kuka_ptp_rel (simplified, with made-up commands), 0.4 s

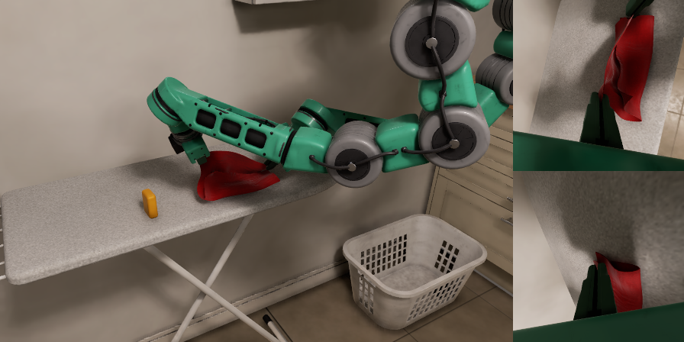R joints -56 4 21 79 115 99 117, 430 155 903, 64 -5 -76, -76 6 -64, 2. L joints 28 -22 74 52 78 -125 93, 481 335 965, 29 -48 -83, -87 24 -44, 2. Torso joints 343. Base. Camera -310 908 1453, 64 -61 -47, -69 -72 0

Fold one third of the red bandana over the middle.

R: PTP_REL {A1 -0.49, A2 -0.51, A3 -0.23, A4 0.23, A5 -0.11, A6 -0.22, A7 0.78}
R: GRIP(0.0)
L: GRIP(0.0)
